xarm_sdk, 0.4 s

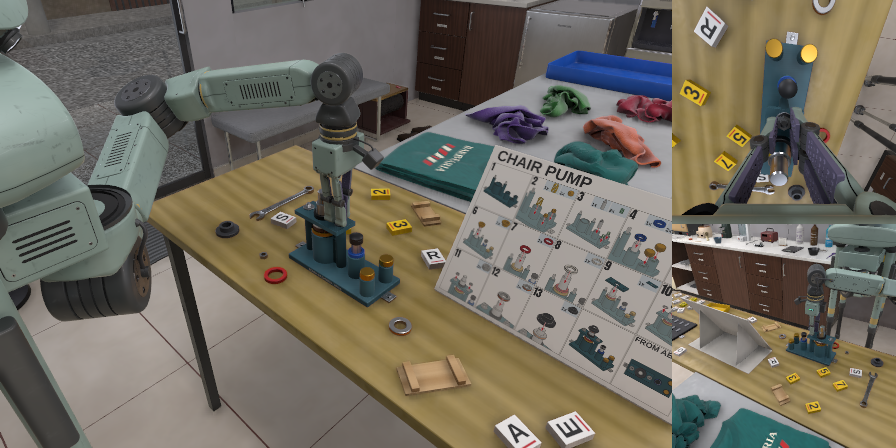R 636 -49 138, 0 0 -100, -99 -13 0, 16. Base. Camera 107 -588 598, 58 61 -54, 71 -70 -2
arm.set_servo_cartesian([636.0, -49.0, 138.2, 179.7, 0.0, -82.4])
arm.set_gripper_position(110)
base.move(0.0, 0.0, 0.0)

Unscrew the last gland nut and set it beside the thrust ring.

arm.set_servo_cartesian([635.9, -49.0, 138.2, 179.7, -0.1, -30.2])
arm.set_gripper_position(89)
base.move(0.1, 0.1, 0.0)
